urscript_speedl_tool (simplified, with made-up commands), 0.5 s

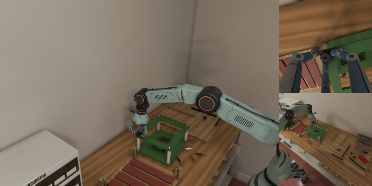R 11 784 1081, -7 100 7, 98 5 20, 33, tips 0 -24 147, 21 13 147, -21 12 146. Base. Camera 1739, 1 44 90, 100 -2 0

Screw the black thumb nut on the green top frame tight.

speedl(in_tool([-0.001, 0.000, 0.000, 0.00, -0.04, -2.06]), a=5)
rq_move(195)
set_thumb([0.000, 0.000, 0.000])
set_index([0.000, 0.000, 0.000])
set_middle([0.000, 0.000, 0.000])
set_base([0.000, 0.000, 0.000])
